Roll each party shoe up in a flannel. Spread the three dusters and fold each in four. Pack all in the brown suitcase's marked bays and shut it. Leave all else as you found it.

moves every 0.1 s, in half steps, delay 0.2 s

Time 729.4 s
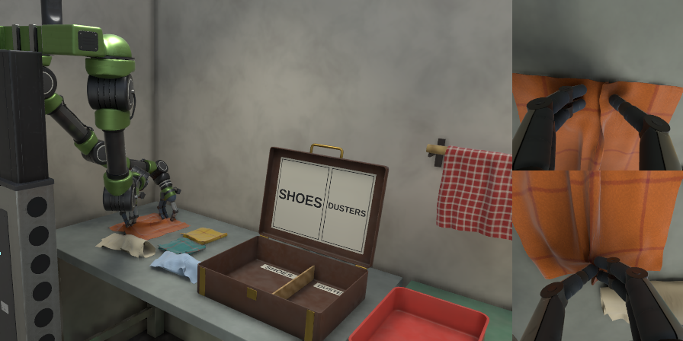C513 R369677713501600499580498440000t500492645i512504647m488504646e389617617 L404685760501600502579500438032t500525645i512476647m488476647e339597707

L498506496
hold
L498504496
hold
Lt500501501
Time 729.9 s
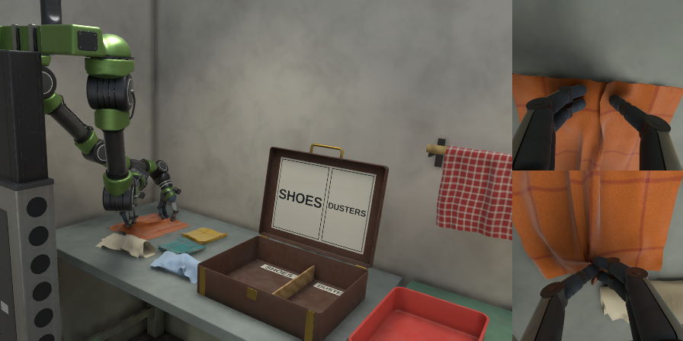C513 R369677713501600499580498440000t500492645i512504647m488504646e389617617 L404685760501600502579500438032t500525645i512476646m488476646e340596707

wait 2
Lt500495500i500504500m500504500
Li500505500m500505500
Lt500495500
Lt500495500i500505500m500504500
Lt500496500i500505500m500504500
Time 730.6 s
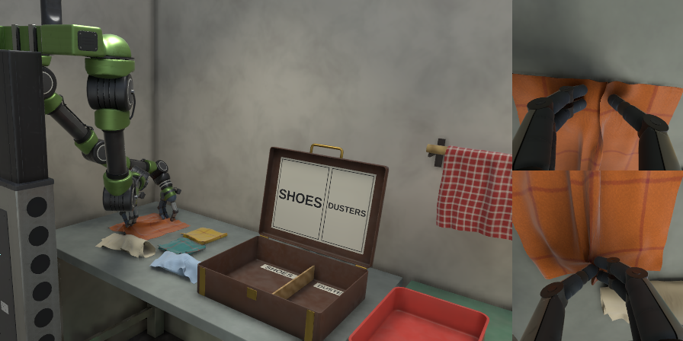C513 R369677713501600499580498440000t500492645i512504647m488504646e389617617 L404685760502600502579500438027t500522645i512478646m488478646e340596707

Lt500496500m500504500
Lt500496500i500505500m500504500
Lt500496500i500504500m500504500
Lt500496500i500504500m500504500
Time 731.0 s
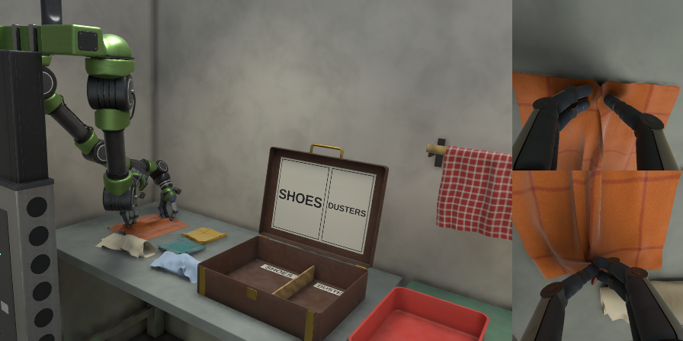C513 R369677713501600499580498440000t500492645i512504647m488504646e389617617 L404685760502600502579500438017t500517645i512483646m488483646e340596707

Lt500496500i500504500m500504500
Lt500496501i500504501m500504501
Li500504501m500504501
Lt500496500i500504500m500504500
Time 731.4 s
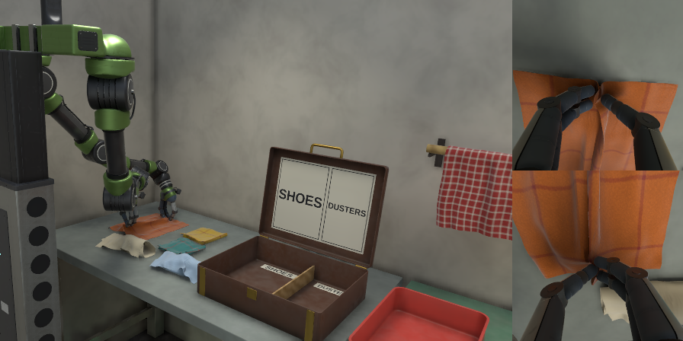C513 R369677713501600499580498440000t500492645i512504647m488504646e389617617 L404685760502600502579500438009t500513645i512488646m488487646e340596707

Lt500495500i500506500m500505500
Lt500495500i500506500m500505500
Lt500499500m500505500
Lt500500499i500502499m500507499
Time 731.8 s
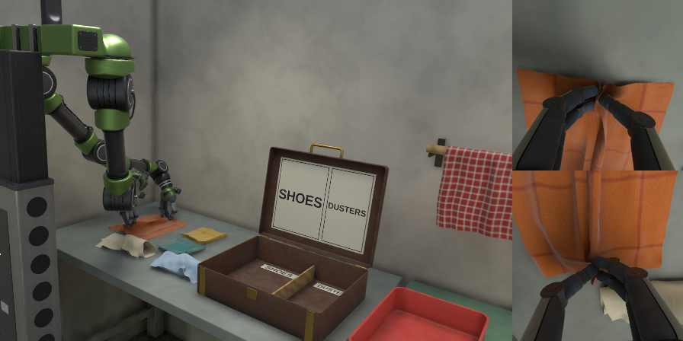C513 R369677713501600499580498440000t500492645i512504647m488504646e389617617 L404685760502600502579500438002t500510646i512492647m488490647e340596707

Lm500505499
L498504496t500492497i500507497m500505497
Lt500486495i500510496m500508496
Lt500483493i500513495m500510495
L496504495
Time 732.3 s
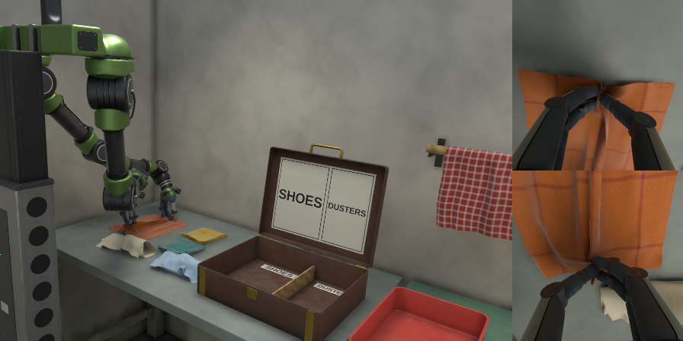C513 R369677713501600499580498440000t500492645i512504647m488504646e389617617 L404685760502600502579500438000t500510646i512493647m488493647e340596707

hold
hold
hold
hold
L496506495
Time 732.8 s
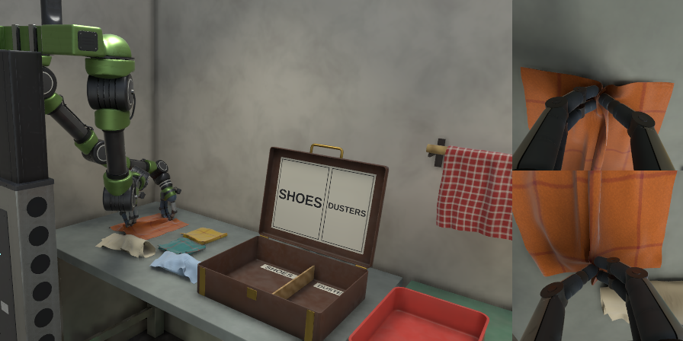C513 R369677713501600499580498440000t500492645i512504647m488504646e389617617 L404685760502600502579500438000t500510646i512493647m488493647e340597707

hold
hold
hold
L495504496
hold
hold
L496506495
hold
hold
hold
L496504495
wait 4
R500494497502500501500 L497496498496498502500
R500488497503500502500 L497488498494496505500
R500484497 L498478499
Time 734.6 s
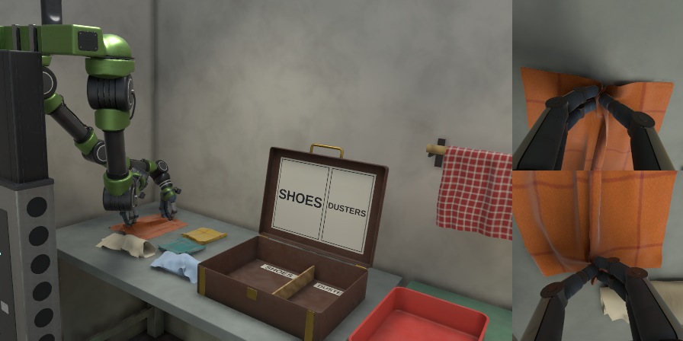C513 R369677713501600499580498440000t500492645i512504647m488504646e389617617 L404685760502600502579500438000t500510646i512493647m488493647e340597707

R500482497 L500470497i500513494
R500478497 L500464497
R500476497 L498462496
R500474497 L498460499
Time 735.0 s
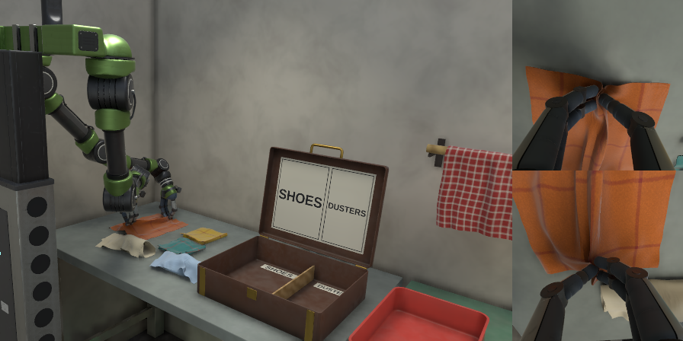C513 R369675713500600500580500440000t500492645i512504647m488504646e389617616 L404682760500600499580500440000t500509646i512493648m488493647e340596708

R498472499 L498462499
R498468499 L498462499
R498466499500498500500 L500460500500498500500
R500462497 L498458499
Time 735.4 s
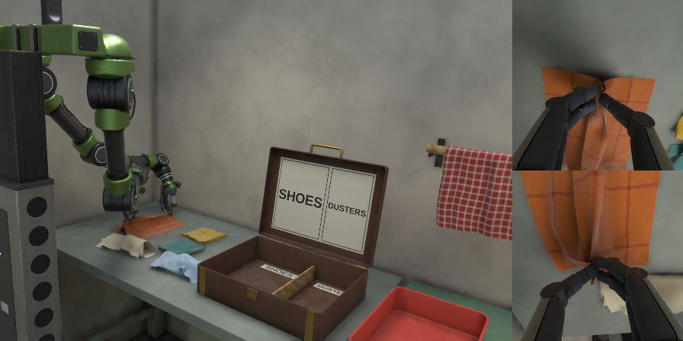C513 R369671713500600500580500440000t500492645i512504647m488504646e389617616 L404676760500600499580500440000t500509646i512493648m488493647e338599705

R499460494502496501500 L496458499502496501500
R499458494500496503500 L492458501502496501500
R501458493500494503500 L490458503500494503500
R501460493500492503500 L488456503500492503500
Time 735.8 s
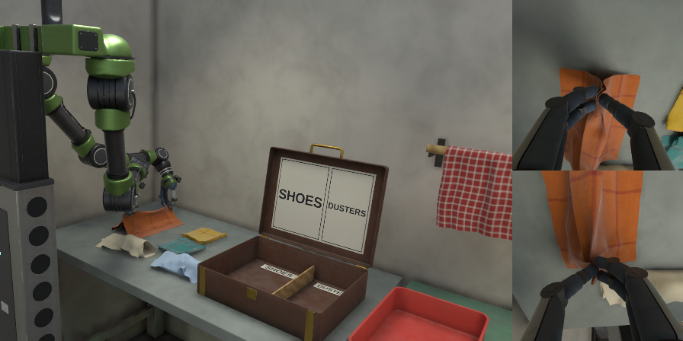C513 R369665713500600500581500441000t500492645i512504647m488504646e389617616 L404669761500600500581500441000t500509646i512493648m488493647e337600704

R501460493503492502500 L486458505502490504500
R501462493503490502500 L482460504503490502500
R500462490503488502500 L479460504502488504500
R503460487502482504500 L469460504502482504500
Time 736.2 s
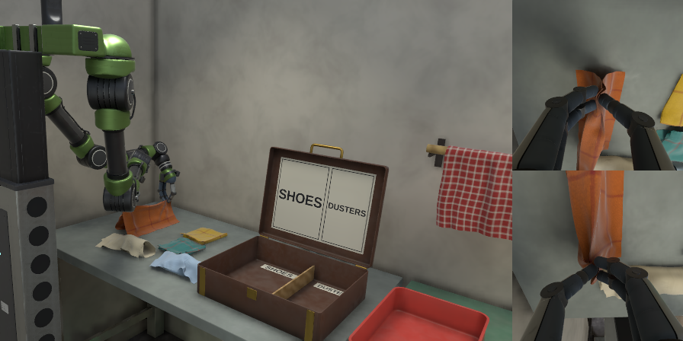C513 R369658712498600501583502444000t500492645i512504647m488504646e389617616 L402662762498600500583502444000t500509646i512493648m488493647e335601703

R503460482502476504500 L461460505502476504500
R504462478502470504500 L448464505502470504500
R504468475502464504500 L440466506502466504500
R506474476502462504500 L435474505501464506500
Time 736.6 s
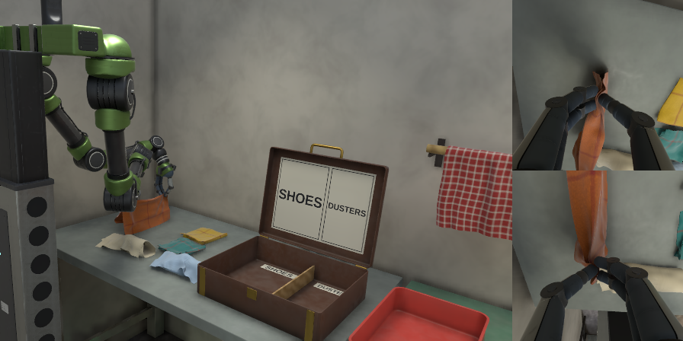C513 R369651710496600503588505452000t500492645i512504647m488504646e390617617 L397655763496600501588504453000t500509646i512493648m488493647e332604701

R507482481501462506500 L435482503501462506500
R508490483499464504500 L433490501502462507500
R507496485499464504500 L436494498502464504500
R508500486500466503500 L436498498502466504500
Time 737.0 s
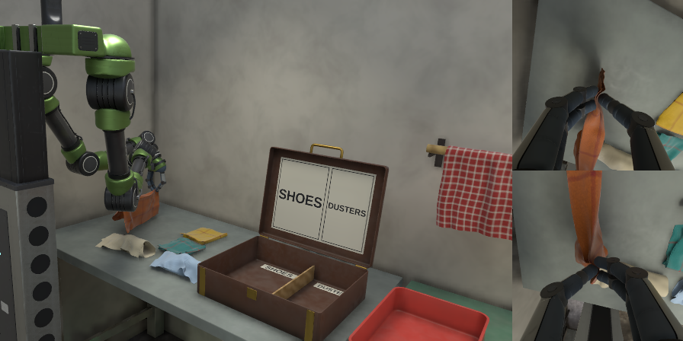C513 R370647707493600503596508473000t500492645i512504647m488504646e390617618 L386651764493600501596507472000t500509646i512493648m488493647e326608697

R507502488500466503500 L435502495501466506500
R507502491500466503500 L438502495501466506500
R508504493499468504500 L441504495499468504500
R506506495499470504500 L445506493500470503500
